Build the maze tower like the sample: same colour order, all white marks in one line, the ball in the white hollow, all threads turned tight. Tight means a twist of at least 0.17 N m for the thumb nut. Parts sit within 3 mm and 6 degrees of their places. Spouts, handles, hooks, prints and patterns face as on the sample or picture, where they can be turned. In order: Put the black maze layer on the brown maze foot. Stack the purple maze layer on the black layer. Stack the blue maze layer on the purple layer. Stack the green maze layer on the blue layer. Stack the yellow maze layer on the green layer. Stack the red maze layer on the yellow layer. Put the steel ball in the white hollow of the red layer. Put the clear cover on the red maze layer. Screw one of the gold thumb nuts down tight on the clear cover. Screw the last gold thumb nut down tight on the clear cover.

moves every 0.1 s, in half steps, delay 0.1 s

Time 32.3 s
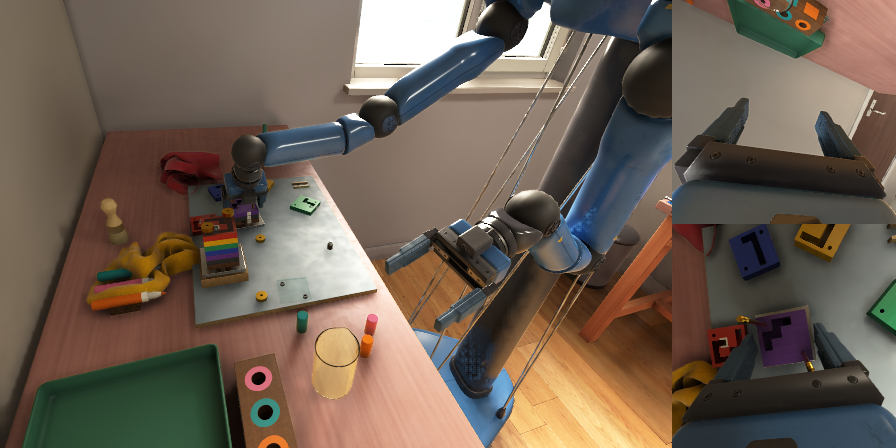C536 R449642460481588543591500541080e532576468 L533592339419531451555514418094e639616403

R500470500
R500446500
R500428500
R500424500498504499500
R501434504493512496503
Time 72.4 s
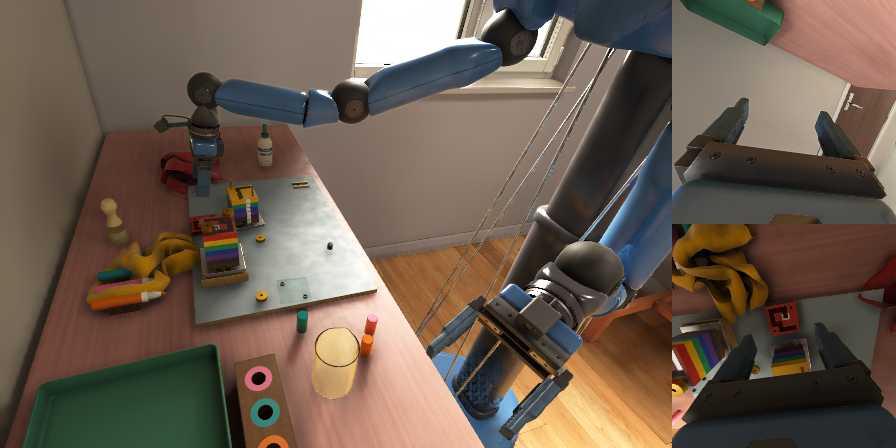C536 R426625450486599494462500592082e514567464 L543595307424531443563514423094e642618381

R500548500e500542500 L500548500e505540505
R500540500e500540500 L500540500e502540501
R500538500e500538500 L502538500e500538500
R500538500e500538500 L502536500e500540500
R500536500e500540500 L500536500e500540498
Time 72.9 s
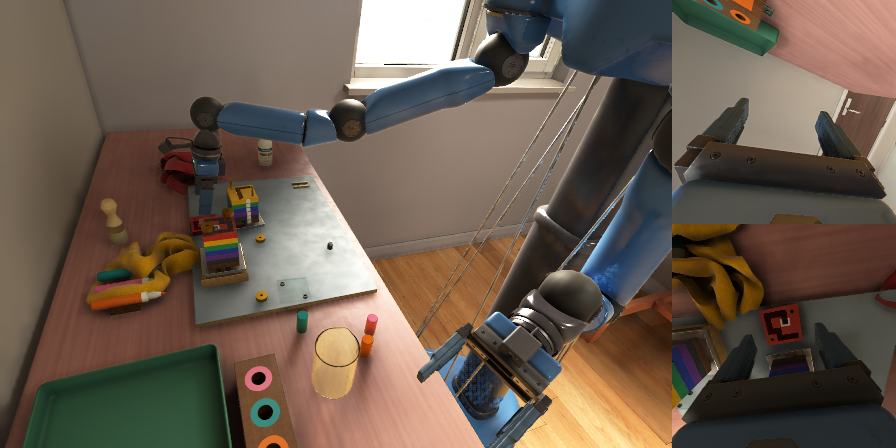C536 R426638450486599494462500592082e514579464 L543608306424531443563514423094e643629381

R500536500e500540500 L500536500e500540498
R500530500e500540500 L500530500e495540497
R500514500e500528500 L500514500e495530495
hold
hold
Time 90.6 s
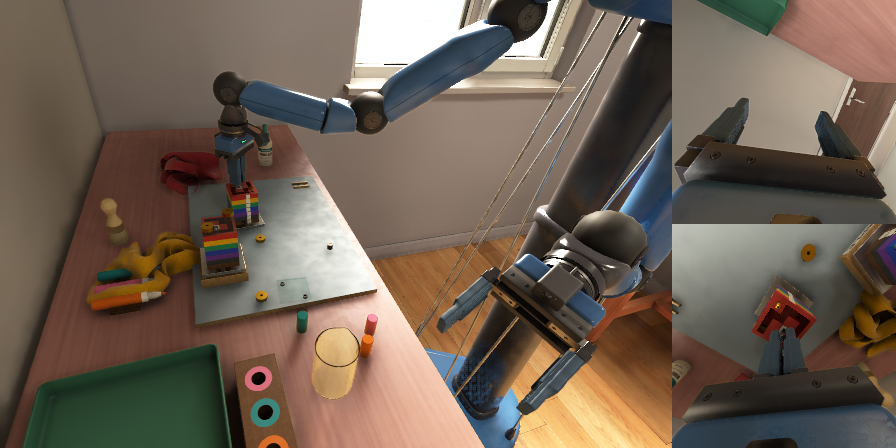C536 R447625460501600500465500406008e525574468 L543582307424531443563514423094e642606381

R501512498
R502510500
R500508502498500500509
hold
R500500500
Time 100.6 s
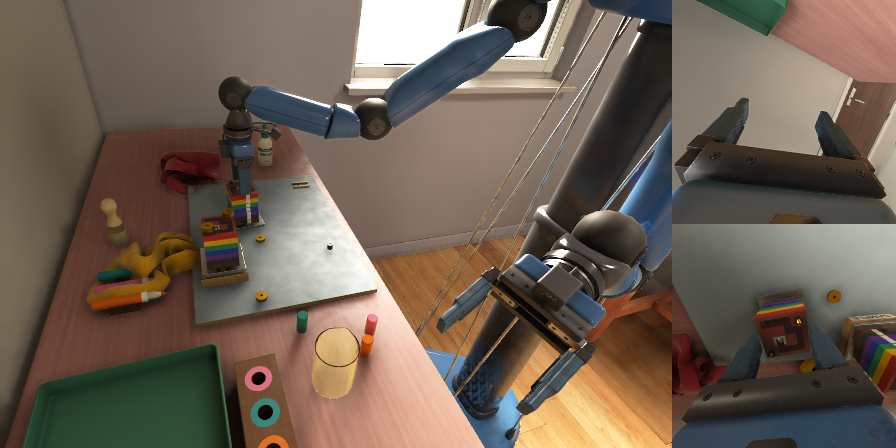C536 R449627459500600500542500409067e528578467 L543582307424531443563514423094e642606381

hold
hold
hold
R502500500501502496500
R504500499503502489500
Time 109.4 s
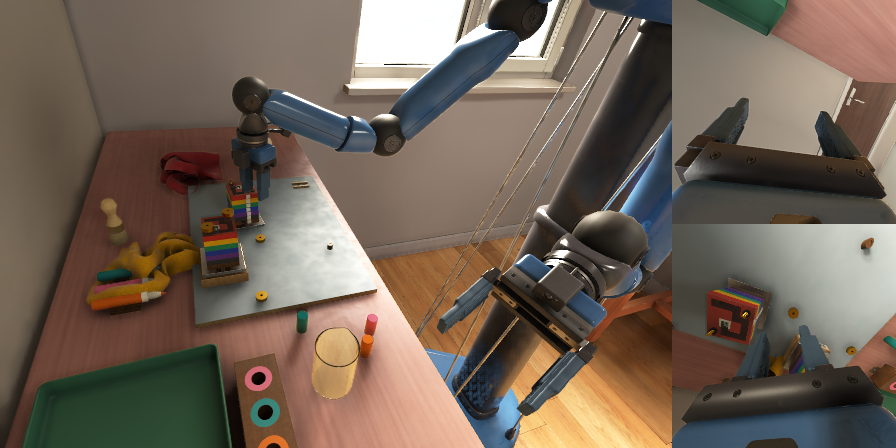C536 R462623441500600501583500444043e537584460 L544582306424531443563514423094e642606381

R508566490498478500500
R505562495500482500500
R503556497500486500500
R501546498500490500500
R502532500500494500500
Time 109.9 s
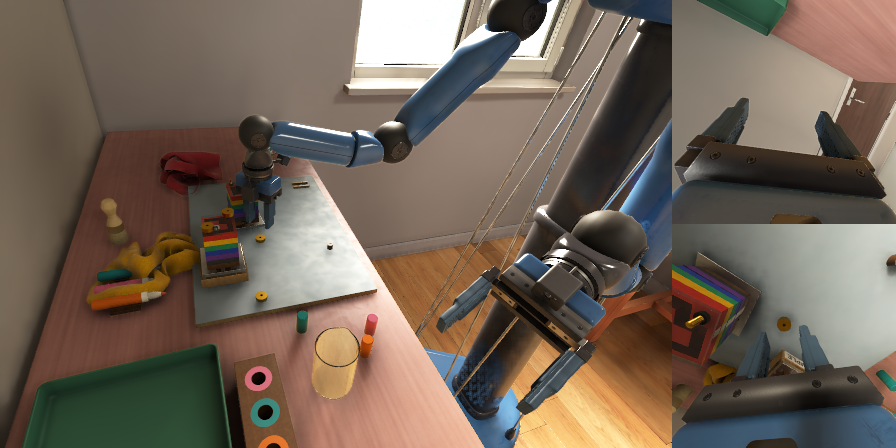C536 R464641438500600500593500462043e541588459 L543582307424531443563514423094e642606381

R500516500
hold
hold
hold
hold
R500508500
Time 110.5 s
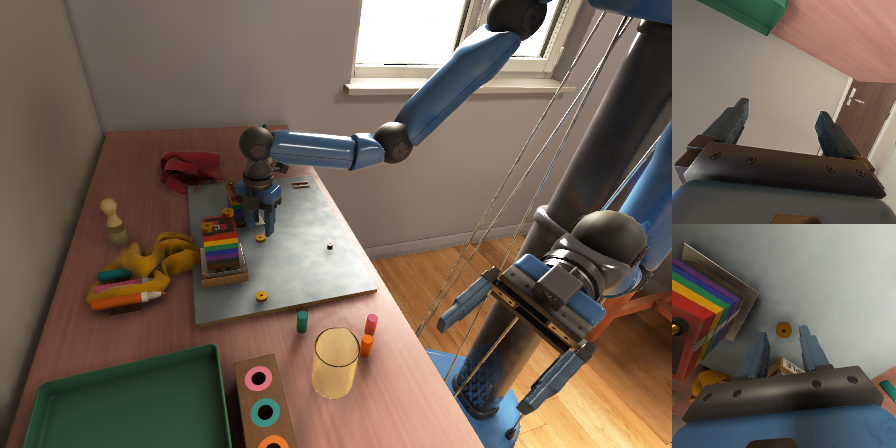C536 R464645438500600500594500465043e541588459 L543582307424531443563514423094e642606381

R500518500498500500500
R500524500
R502528500
R500524500500498502500
R500518500
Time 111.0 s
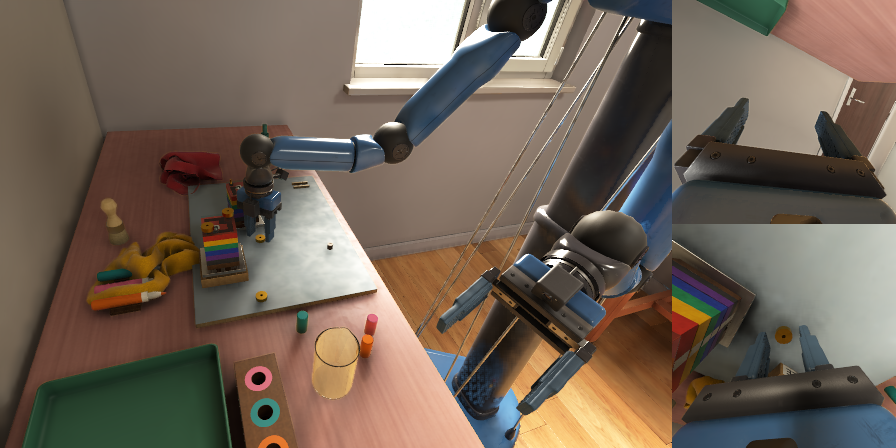C536 R464651438500600499594500465043e541588459 L543582307424531443563514423094e642606381

hold
hold
R500500500500500500460
R500500500500500500460
R500500500500500500460
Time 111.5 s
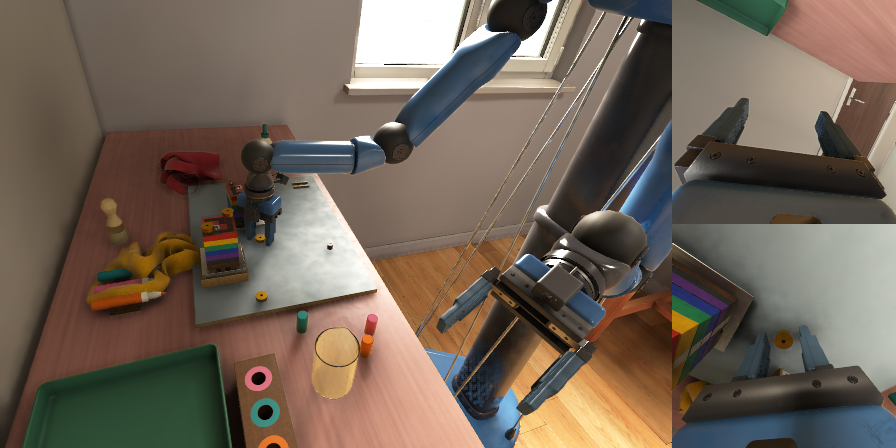C536 R464653438500600500594500466043e541588459 L543582307424531443563514423094e642606381

hold
R500498500500500500471
hold
hold
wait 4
R500486500500498500500
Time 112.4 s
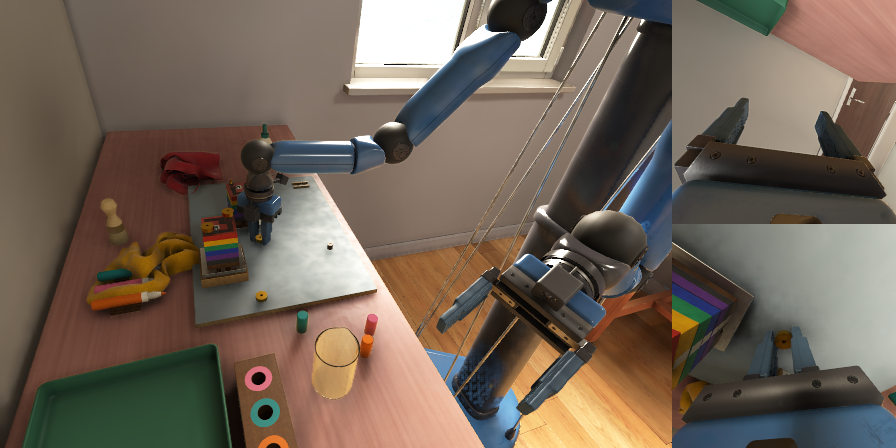C536 R464653438500600500594500466024e541588459 L543582307424531443563514423094e642606381

R500466502500492500500
R500438506500478500500
R497416511500462500500
R490410525500450500500
R483414539500444500500
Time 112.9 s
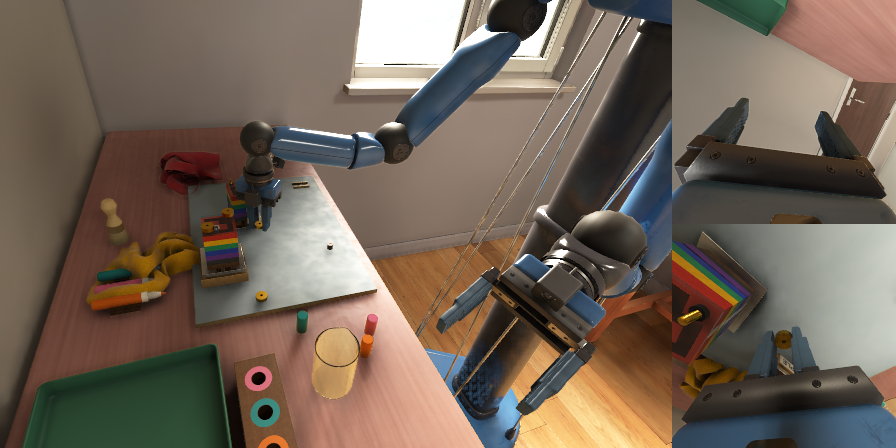C536 R464640439499600500598501482024e541588460 L543582306424531443563514423094e642606381

R481422548500442498500
R478432551502444500500
R481452548502456500500
R484472541500468500500
R487496530500480500500
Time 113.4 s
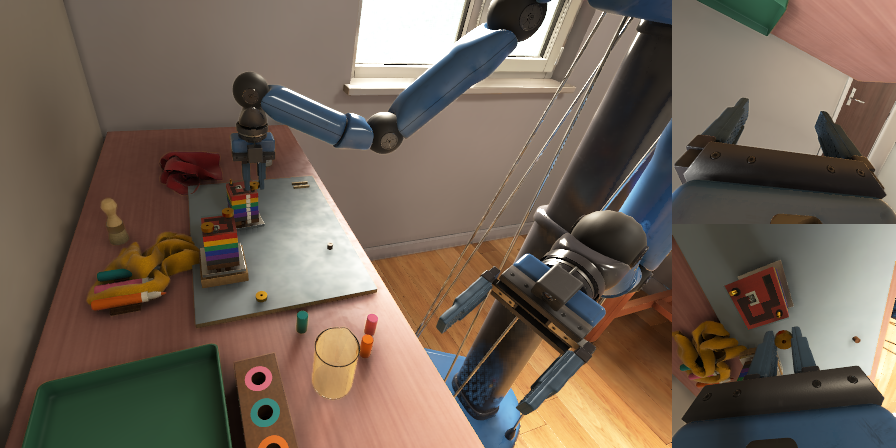C536 R459621451500600500595500532024e535584464 L543582307424531443563514423094e642606381

R491512521500490500500
R497512511
hold
hold
R500500500
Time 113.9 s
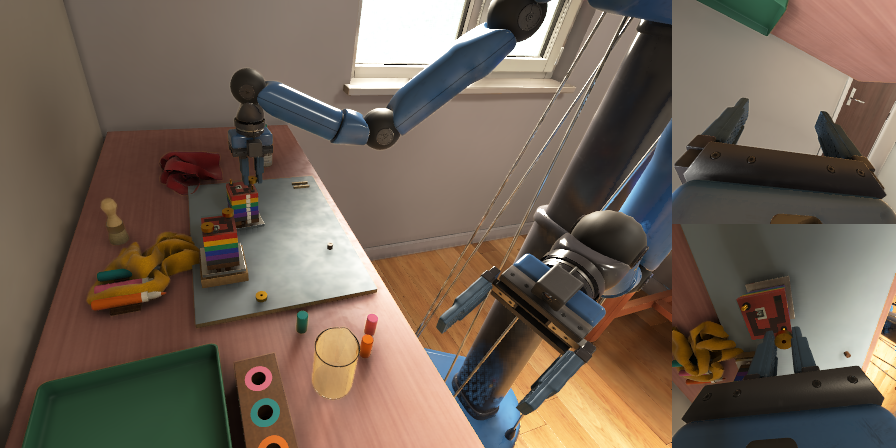C536 R457621456500600499591500542024e534583467 L543582307424531443563514423094e642606381

hold
R500502500
R500504498500498500500
R500508498
R500510500
R500510500
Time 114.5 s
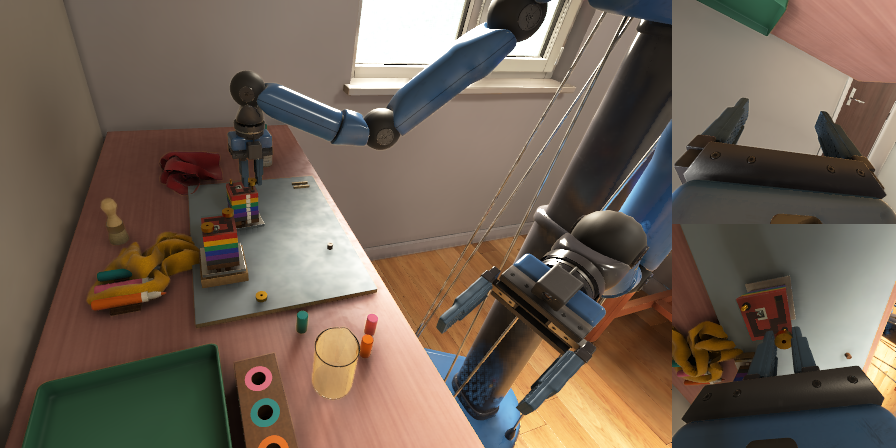C536 R456623456500600499590500543024e534583466 L543582307424531443563514423094e642606381

R500510500
R500510500
R500508500
R500506500
R500504500
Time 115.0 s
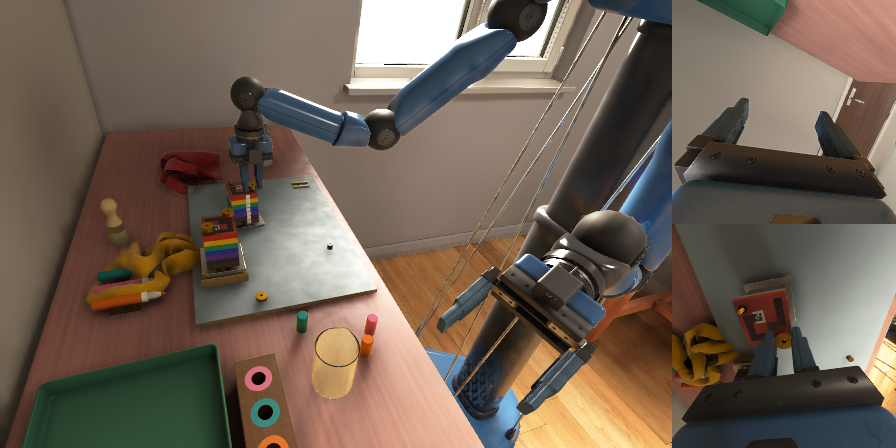C536 R457626456500600499590500543024e534583466 L543582307424531443563514423094e642606381

hold
hold
R500506500500548500500
R500506500500598500500
R500506500500614500500
R500506500500614500500
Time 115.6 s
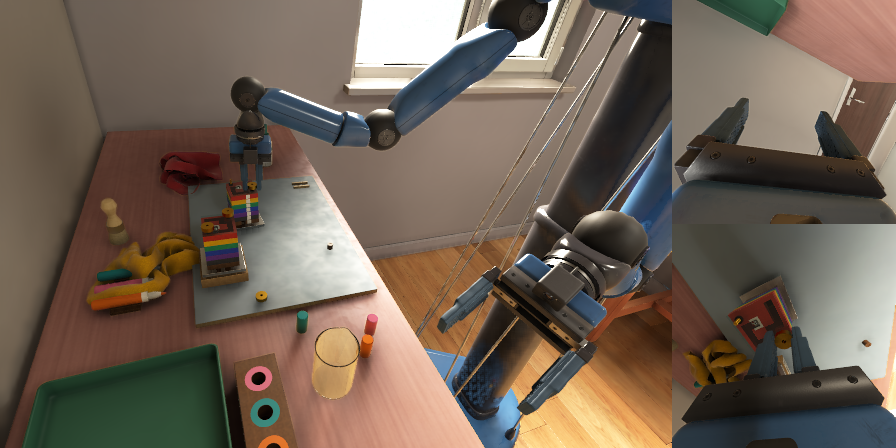C536 R457626456500600499600500508024e534583466 L544582307424531443563514423094e642606381

R500506500500614498500
R500506500500614498500
R500506500500614500500
R500506500500614498500
R500506500500616498500
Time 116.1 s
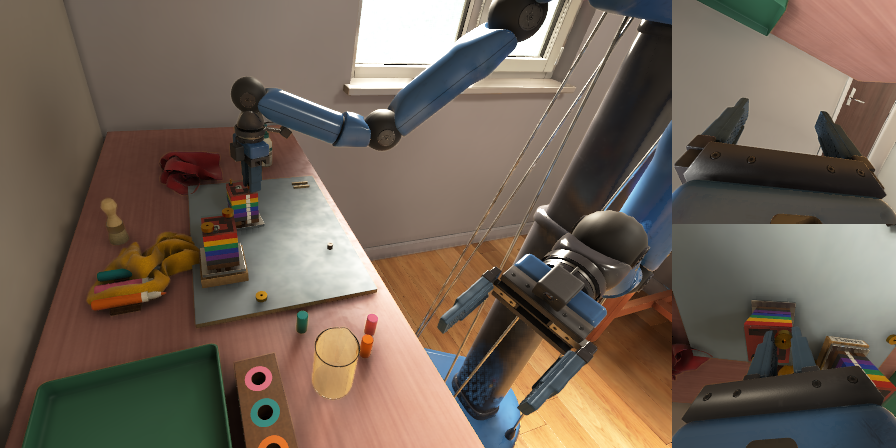C536 R457626456499600500553500415024e534584466 L544582307424531443563514423094e642606381

R500506500500616498500
R500506500500614498500
R500506500500614500500
R500506500500616500500
R500506500500616500500
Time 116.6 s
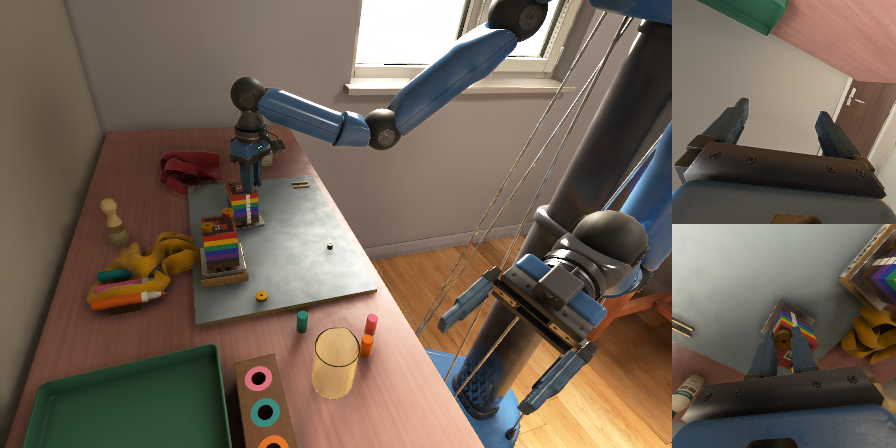C536 R457626456500600500449500414024e534583466 L544582307424531443563514423094e642606381

R500506500498614500500
R500506500498614500500
R500506500500614500500
R500506498500616498500
R500506498500616498500
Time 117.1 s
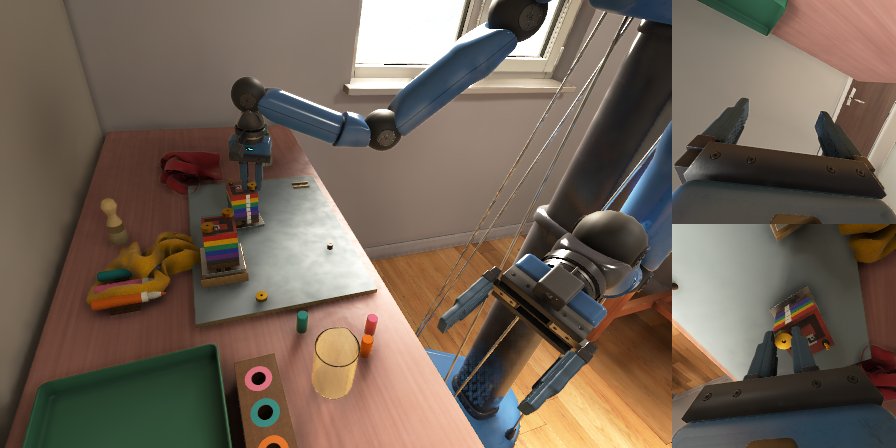C536 R457626456500600500400500505024e534583466 L544582307424531443563514423094e642606381

R500506500500614500500
R500506500500614500500
R500506500500606500510
R500502500500566500500
R500498500500524500500
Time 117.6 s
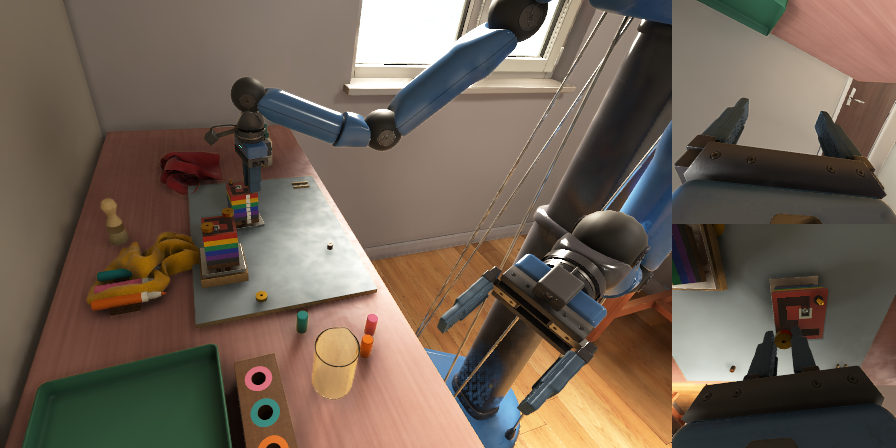C536 R457626456500600500456500590024e534583466 L544582307424531443563514423094e642606381

hold
hold
R500498500
hold
R500498500
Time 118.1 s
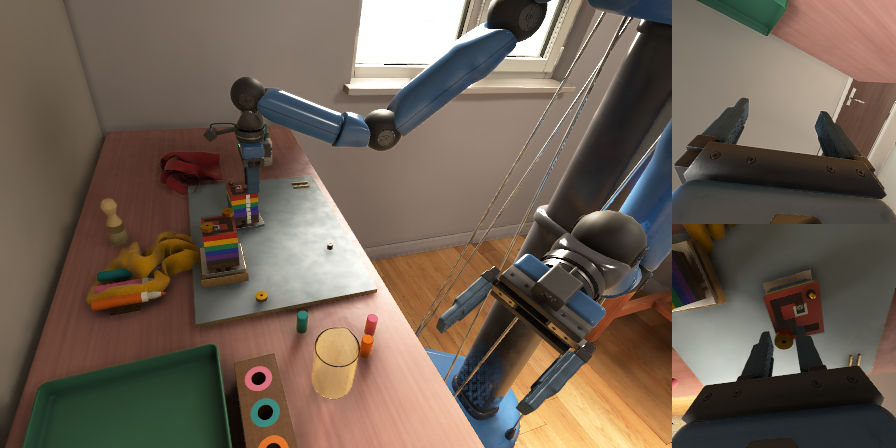C536 R456626456500600500466500594034e534583466 L543582307424531443563514423094e642606381

hold
hold
R500498500500450500500
R500498500500400500500
R500498500500386500500
R502500500500384500500
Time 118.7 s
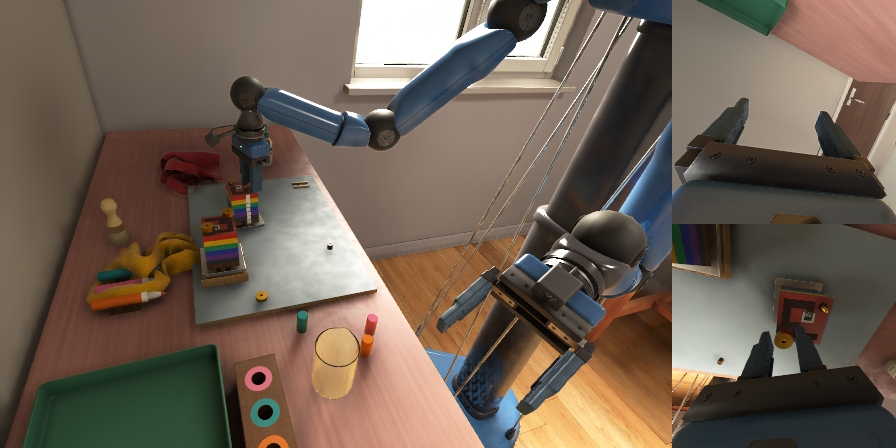C536 R456625456500600500426500567034e534583466 L543582307424531443563514423094e642606381

R502500500500384500500
R500500500500384500500
R500500500500384500500
R500500500500384500500
R500498500500384500500
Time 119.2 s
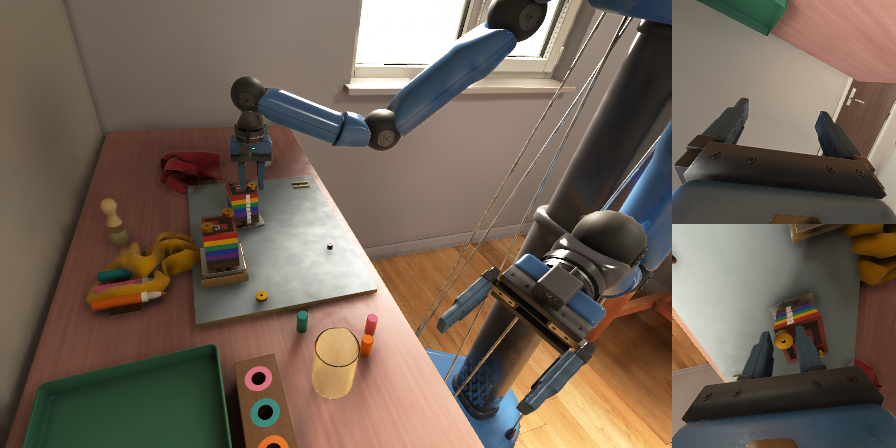C536 R456625456500600500407500462034e534583466 L543582307424531443563514423094e642606381

R500498500500384500500
R500500500500384500500
R500500502500382500500
R500500502500382500500
R502500500500384500500
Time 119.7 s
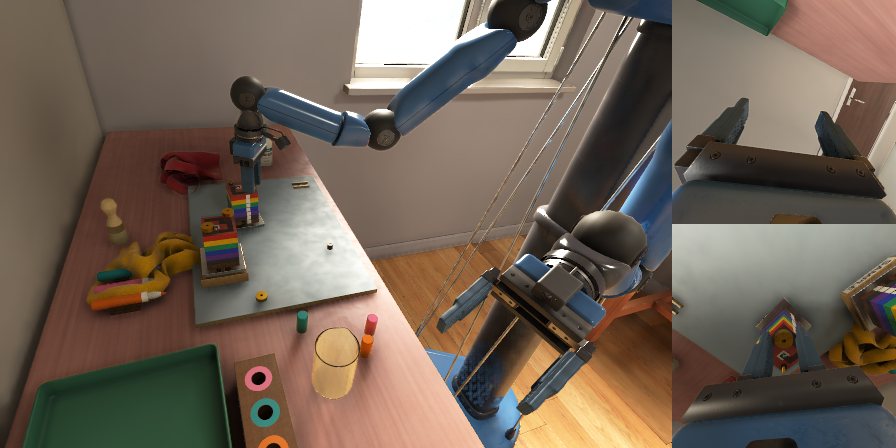C536 R456625456500600500494500400034e534583466 L543582307424531443563514423094e642606381

R502498500500384500500
R500498500500384500500
R500500500500384502500
R500500500500384502500
R500500500500382500500
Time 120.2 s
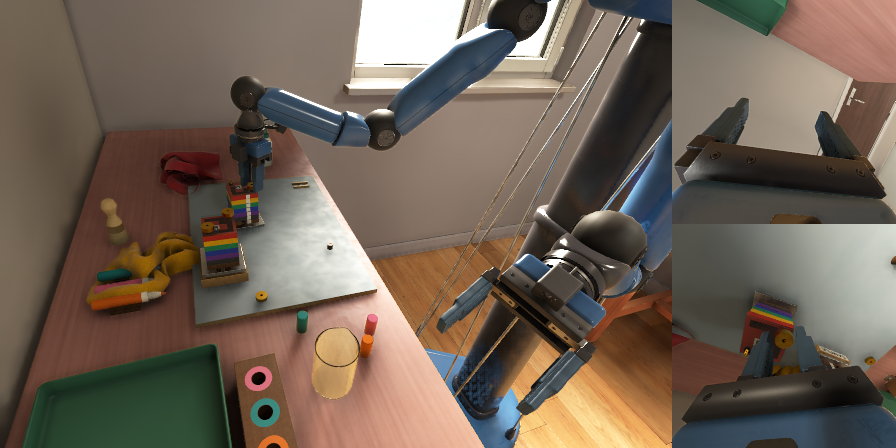C536 R457625456500600500587500451034e534583466 L543582307424531443563514423094e642606381

R500500500500382500500
R500500500500384500500
R500498500500384500500
R500498500500384502500
R502500500500384502500
